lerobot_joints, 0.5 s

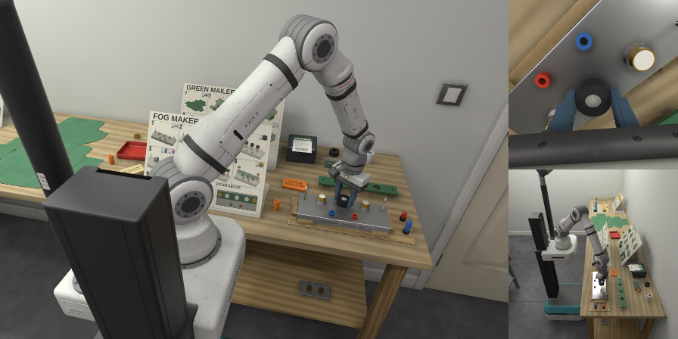R joints 48 43 104 0 33 169, 421 -394 60, 0 0 -100, 59 81 0, 41. Torso joints 588. Base. Camera -433 -248 734, 81 15 -57, 20 -98 3
{"j1.pos": 47.5, "j2.pos": 43.2, "j3.pos": 103.9, "j4.pos": 0.0, "j5.pos": 32.9, "j6.pos": 168.7, "grip.pos": 37, "t1.pos": 587.9, "forward.pos": 0.0, "left.pos": 0.0, "turn_left.pos": 0.0}

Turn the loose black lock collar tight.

{"j1.pos": 47.6, "j2.pos": 43.1, "j3.pos": 104.0, "j4.pos": 0.0, "j5.pos": 32.9, "j6.pos": 158.5, "grip.pos": 51, "t1.pos": 587.9, "forward.pos": 0.1, "left.pos": 0.0, "turn_left.pos": 0.0}
